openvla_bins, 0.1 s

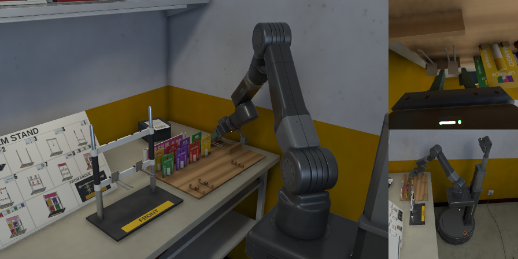R 86 32 1617, -56 43 71, -67 28 -69, 40. Base. Camera 708, 1 -92 -38

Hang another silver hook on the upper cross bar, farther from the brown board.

128 128 128 128 128 128 92 128 128 128
